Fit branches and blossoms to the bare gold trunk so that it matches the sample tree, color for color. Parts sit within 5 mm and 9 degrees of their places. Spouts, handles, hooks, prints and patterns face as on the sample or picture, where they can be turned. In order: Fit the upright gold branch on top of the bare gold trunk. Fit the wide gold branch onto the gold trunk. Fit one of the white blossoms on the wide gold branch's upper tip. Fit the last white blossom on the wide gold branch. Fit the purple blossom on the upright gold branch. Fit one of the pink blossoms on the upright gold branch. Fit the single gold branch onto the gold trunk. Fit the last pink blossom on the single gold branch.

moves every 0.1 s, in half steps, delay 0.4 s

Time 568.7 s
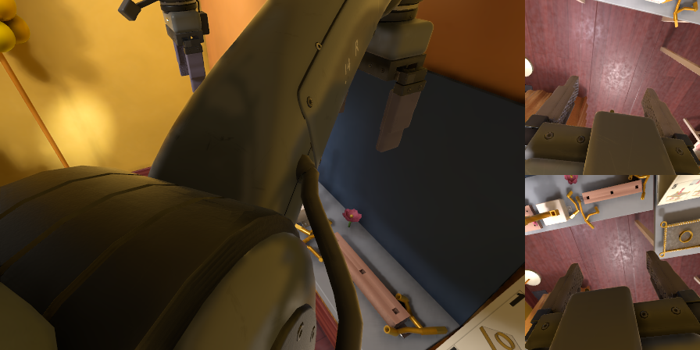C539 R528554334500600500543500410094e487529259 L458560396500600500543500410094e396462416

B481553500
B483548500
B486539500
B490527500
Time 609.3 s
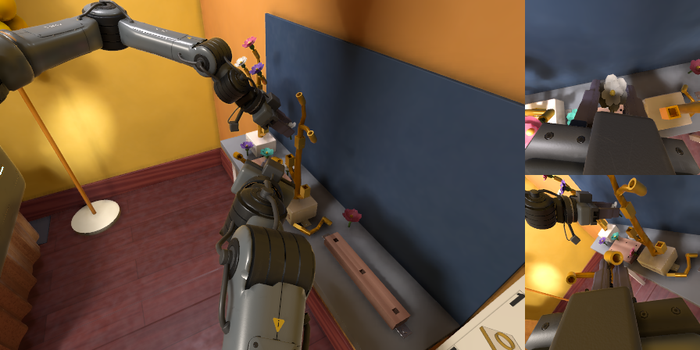C539 R499592365513534593588539474008e489589225 L514608429571567522510520403036e400542444

R512488577486524475500 L437482518530520493500
R512486574485522474500 L422486524527522498500
R511488568485522474500 L410490530522522501500
R510488563485520474500 L410494530513520502500
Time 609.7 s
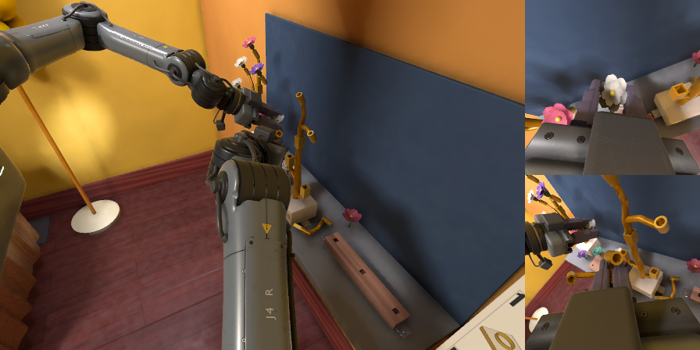C539 R503590383534540585589516457008e495589248 L505604431582552523501539408036e385543449

R511490558483518472500 L415498526505518504500
R512492551480518473500 L433500520500512503500
R510492547478518476500 L455500514499506502500
R507494540476516479500 L478500506
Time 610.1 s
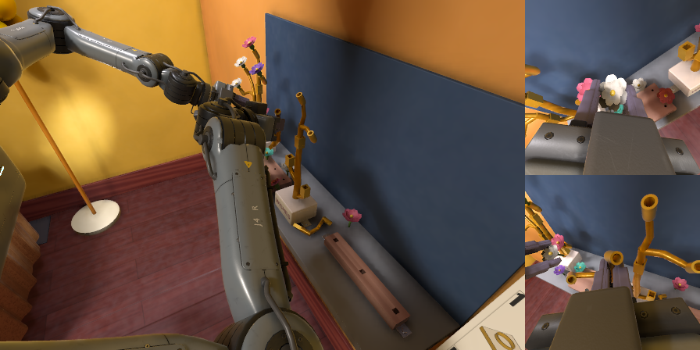C539 R506587399555541573581492442008e496583272 L487600437586547519488555417036e361545450

R506496532474516481500 L493500502
R507500520471516486500
R506506512468514489500
R504514498468514496500
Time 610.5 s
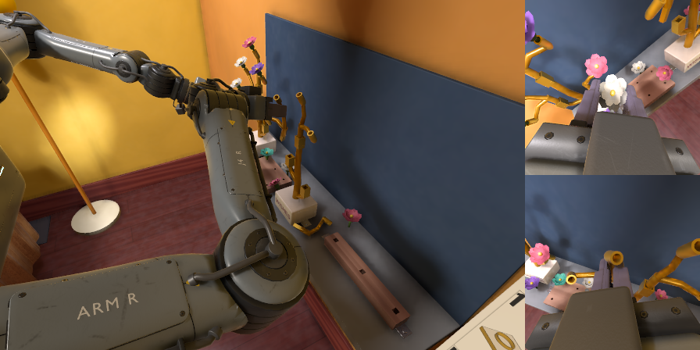C539 R508585411572539558569467436008e494573291 L474600441587549513481555419036e342547445

R505518484472512501500
R507522478478508503500
R509524482485506504500
R506516489
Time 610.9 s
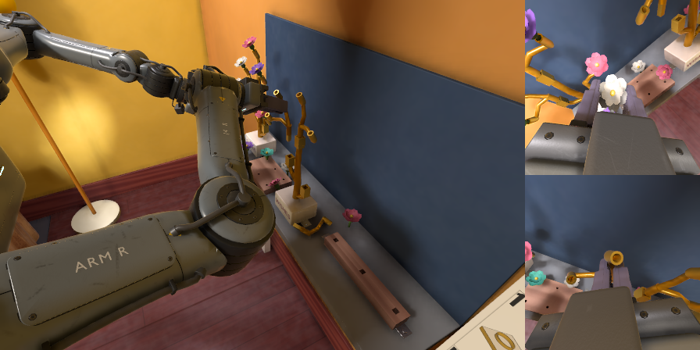C539 R510586414582544537557444439008e483571308 L474600441586549513481555419036e341547445

R501504496499500502500
R500500500499500502500
hold
hold
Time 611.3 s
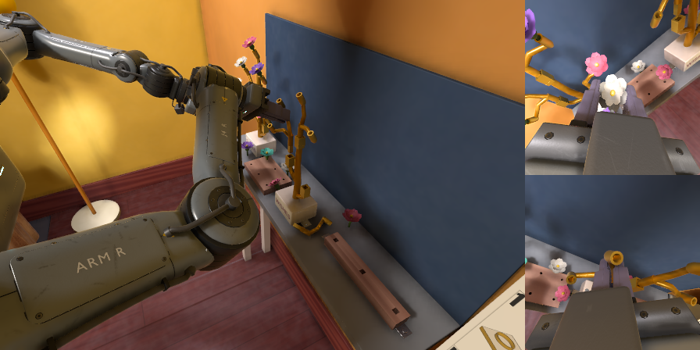C539 R511591411582550527556438444008e480574309 L474600441586549513481555419036e341547445

R500506500501502498500
R500512497502504497500
R500516497
R500516500
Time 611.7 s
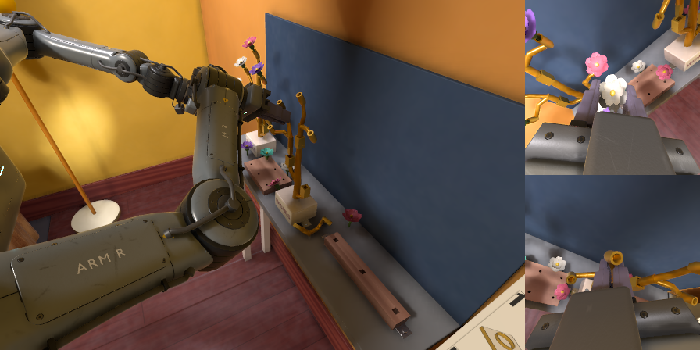C539 R511591410582550527556438444008e480574309 L474600441586549513481555419036e341547445

R500518500
R500522500
R500528500
R501530498
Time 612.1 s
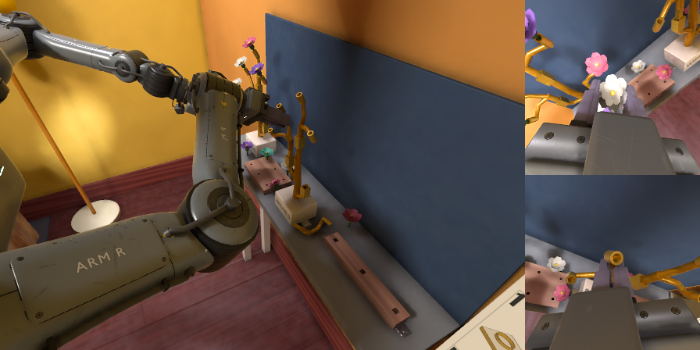C539 R511594410583549526554438443008e480574309 L474600441586549513481555419036e341547445

R501522498
hold
R501510498
hold
